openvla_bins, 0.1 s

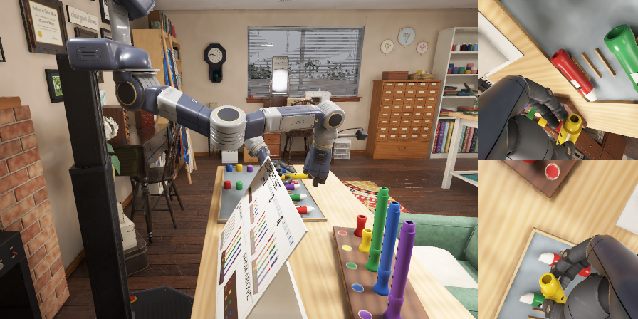R 268 53 980, 10 36 93, -22 92 -33, 17, tips 15 29 124, 24 60 125, 6 62 126, -10 40 61, -21 39 55. L 184 60 1057, 94 30 -15, 34 -84 43, 24, tips 15 -27 125, 24 -66 126, 6 -64 125, -10 -43 56, -22 -42 51. Base. Camera 496, -1 -96 -29

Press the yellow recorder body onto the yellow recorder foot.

131 127 124 126 128 126 6 128 128 128 128 128 128 128 128 128 128 128 127 128 128 128 125 128 130 128 128 128 96 128 129 128 128 127 128 128 126 128 128 129 130 128 128 129 128 128 128
